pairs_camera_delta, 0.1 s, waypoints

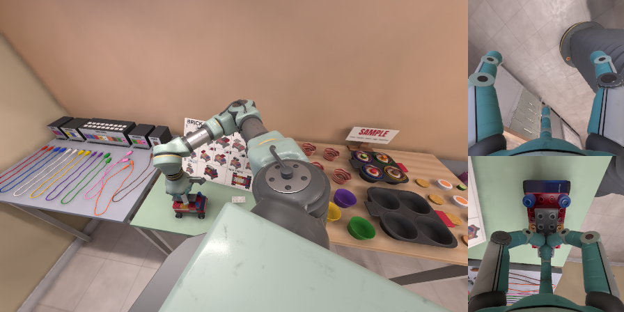R -205 168 642, -2 70 71, -52 60 -61, 5, tips 0 -10 130, 9 5 130, -9 5 130. L -409 440 -20, 0 71 71, 23 -69 69, 142, tips 0 82 147, 71 -41 147, -71 -41 147. Base. Head -62 45. Camera 677, 0 -71 -71

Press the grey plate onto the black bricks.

R: position x=+2 y=+12 z=+11 rotation rx=-0.3 ry=+0.4 rz=-0.4 grip=-5 thumb thumb_x=+0 thumb_y=+2 thumb_z=+0 index index_x=-3 index_y=-2 index_z=-1 middle middle_x=+4 middle_y=-2 middle_z=-2 | L: position x=-1 y=-1 z=+2 rotation rx=+0.2 ry=+0.6 rz=+0.1 | base forward=+0 left=-1 turn_left=+0.0 | head pan=+0.6 tilt=+0.0
